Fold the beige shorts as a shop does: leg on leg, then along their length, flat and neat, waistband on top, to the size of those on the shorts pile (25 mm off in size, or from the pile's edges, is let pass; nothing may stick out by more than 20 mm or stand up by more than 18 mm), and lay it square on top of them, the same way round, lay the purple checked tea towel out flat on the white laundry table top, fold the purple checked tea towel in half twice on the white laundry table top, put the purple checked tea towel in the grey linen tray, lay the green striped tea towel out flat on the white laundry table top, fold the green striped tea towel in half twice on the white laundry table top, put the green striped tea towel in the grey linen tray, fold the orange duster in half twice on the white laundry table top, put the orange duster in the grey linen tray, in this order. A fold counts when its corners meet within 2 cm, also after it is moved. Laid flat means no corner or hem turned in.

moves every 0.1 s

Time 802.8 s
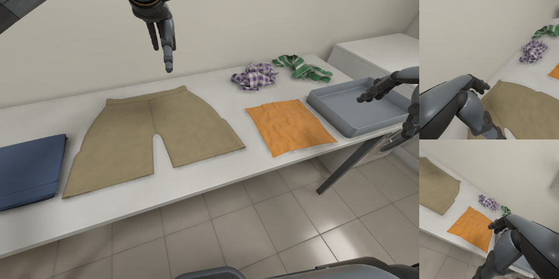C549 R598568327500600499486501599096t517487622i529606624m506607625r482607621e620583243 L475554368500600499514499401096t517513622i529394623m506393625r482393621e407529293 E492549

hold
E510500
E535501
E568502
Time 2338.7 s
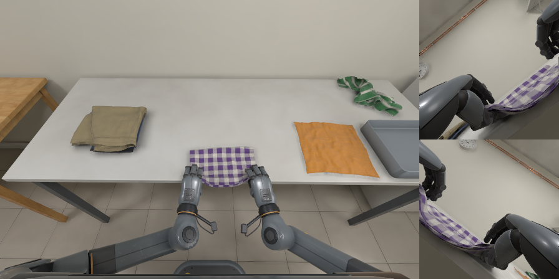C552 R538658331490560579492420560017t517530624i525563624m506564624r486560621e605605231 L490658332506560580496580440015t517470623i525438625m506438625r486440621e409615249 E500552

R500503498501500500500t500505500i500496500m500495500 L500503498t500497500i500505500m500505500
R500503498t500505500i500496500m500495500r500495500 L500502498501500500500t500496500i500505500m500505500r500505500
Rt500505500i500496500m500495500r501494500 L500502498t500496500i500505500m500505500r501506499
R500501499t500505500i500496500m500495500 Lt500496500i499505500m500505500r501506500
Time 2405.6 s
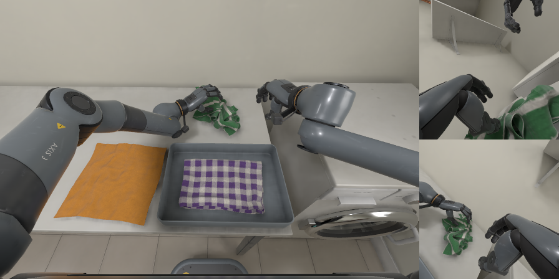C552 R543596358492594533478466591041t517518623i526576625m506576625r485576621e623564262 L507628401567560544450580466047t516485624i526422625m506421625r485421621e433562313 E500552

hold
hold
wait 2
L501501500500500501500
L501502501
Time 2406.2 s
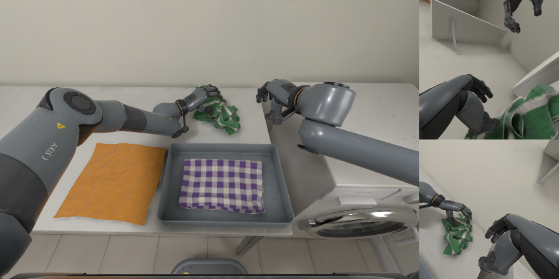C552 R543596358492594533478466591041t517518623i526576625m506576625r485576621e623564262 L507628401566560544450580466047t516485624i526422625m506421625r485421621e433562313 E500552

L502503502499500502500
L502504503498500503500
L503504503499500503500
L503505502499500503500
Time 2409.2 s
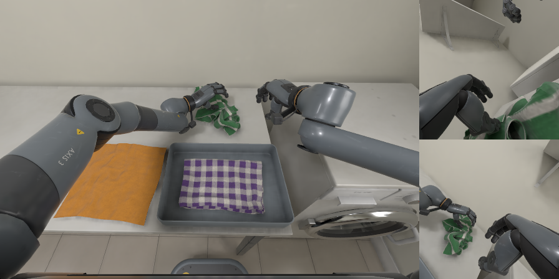C552 R543596358492594533478466591041t517518623i526576625m506576625r485576621e623564262 L513629406564564542447577465047t516485624i526422625m506421625r485421621e441566313 E500552

L500494499501500498500
L499495499
L499497500501500499500
L500497500
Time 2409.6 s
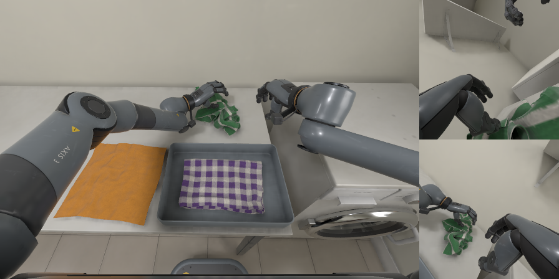C552 R543596358492594533478466591041t517518623i526576625m506576625r485576621e623564262 L513627406565562543448578466047t516485624i526422625m506421625r485421621e439565313 E500552

hold
hold
hold
L499501500
L498502500
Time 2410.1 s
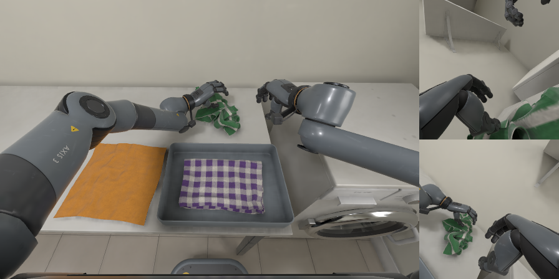C552 R543596358492594533478466591041t517518623i526576625m506576625r485576621e623564262 L513626406565562544449579466047t516485624i526422625m506421625r485421621e439565313 E500552

L498504500
L498504500
L498504500
L499505501
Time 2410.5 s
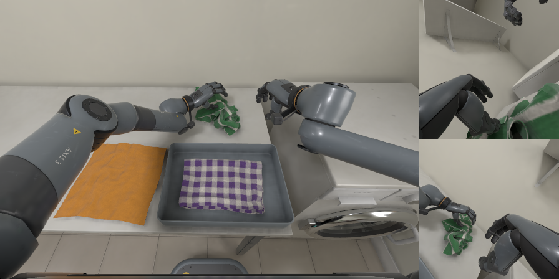C552 R543596358492594533478466591041t517518623i526576625m506576625r485576621e623564262 L512628406565562543448579466047t516485624i526422625m506421625r485421621e440566313 E500552

L500505501
L502504500
L503502500
L504501501
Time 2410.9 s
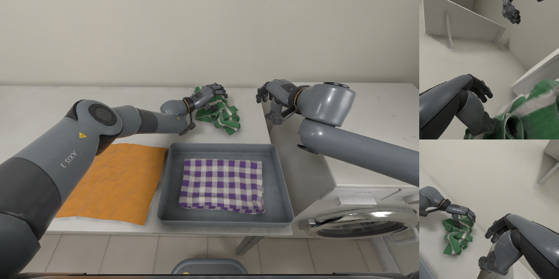C552 R543596358492594533478466591041t517518623i526576625m506576625r485576621e623564262 L513630406566562543449579466047t516485624i526422625m506421625r485421621e441569312 E500552

L504499501
L504499501
L504498501501500499500
L503497500
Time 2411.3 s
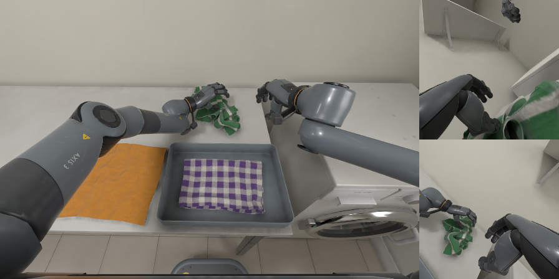C552 R543596358492594533478466591041t517518623i526576625m506576625r485576621e623564262 L515629406566561544449579466047t516485624i526422625m506421625r485421621e443570312 E500552

L502496500501500499500e503496502
L502495501
L503496501501500499500
L502496501501500498500
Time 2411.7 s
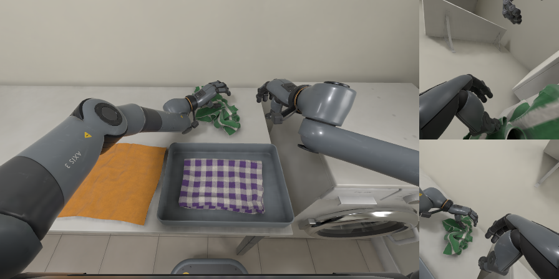C552 R543596358492594533478466591041t517518623i526576625m506576625r485576621e623563262 L516627407567560545450580467047t516485624i526422625m506421625r485421621e444568312 E500552

L502497500
L502496500501500499500
L502497500501500499500
L501498500
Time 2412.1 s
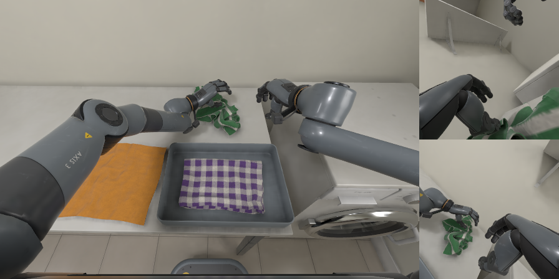C552 R543596358492594533478466591041t517518623i526576625m506576625r485576621e623563262 L516626407568558545452582468047t516485624i526422625m506421625r485421621e444569312 E500552

L500499500500500499500
hold
hold
hold
L501499500
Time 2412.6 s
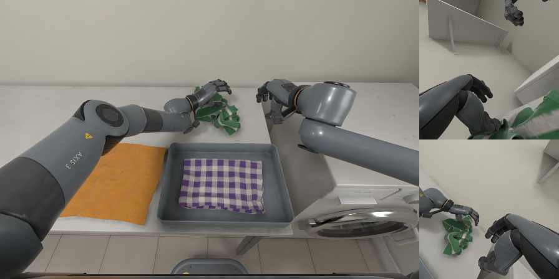C552 R543596358492594533478466591041t517518623i526576625m506576625r485576621e623563262 L516626407568557545452582468047t516485624i526422625m506421625r485421621e444569312 E500552

L501498499
L501497499501500499500
L501497500
L502497500501500499500
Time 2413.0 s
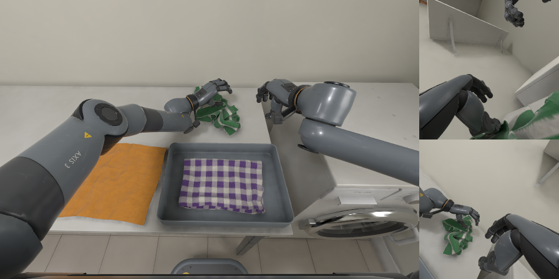C552 R543596358492594533478466591041t517518623i526576625m506576625r485576621e623563262 L517625407569556546453583469047t516485624i526422625m506421625r485421621e444568312 E500552

L503496500501500498500
L502496499501500498500
L502496499
L502496499501500499500
